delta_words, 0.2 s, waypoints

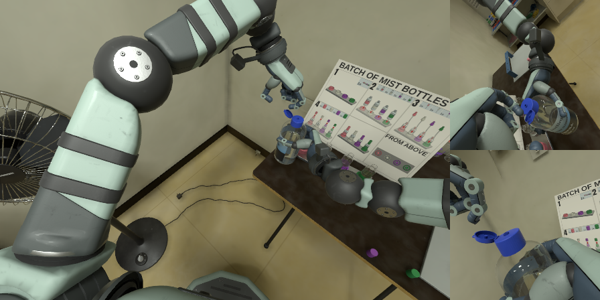R 169 409 376, -76 26 59, 61 0 79, 46, tips 13 9 104, 18 68 105, 3 68 105, -10 71 101. L 135 324 390, -3 100 3, -90 -4 43, 26, tips 13 -13 91, 13 -66 91, 6 -36 62, -8 -33 56. Base. Head 13 52. Camera 650, 0 79 61, 100 0 0

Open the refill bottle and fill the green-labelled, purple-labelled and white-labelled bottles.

R right 19 up 1 near 2 tipright 9 close 15t503532494i500482498m501488496r500494500 L right 1 up 16 away 5 tipaway 0 close 1t500500500i500500500m500500500r500500500 B500500500
